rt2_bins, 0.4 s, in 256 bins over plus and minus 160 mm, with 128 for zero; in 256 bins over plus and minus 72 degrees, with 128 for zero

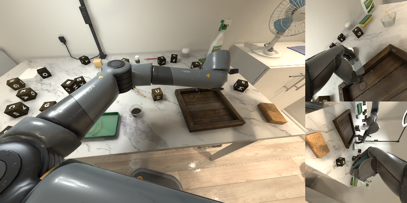R 591 -543 210, 72 9 -69, -13 99 -1, 2, tips 24 36 123, 25 62 126, 6 46 119, -14 43 56. L 617 -127 57, 0 0 -100, -97 -25 0, 49, tips 16 -14 123, 27 -79 125, 6 -78 124, -13 -41 65. Base. Head 13 50. Camera 126 16 439, 63 14 -76, 22 -98 0

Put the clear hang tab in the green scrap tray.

0 128 128 128 128 128 128 253 128 128 128 128 128 128 128 128 128 128 128 128 122 137 182 129 128 121 130 128 128 128 128 128 128 128 128 128 128 128 129 128 128 128 128 128
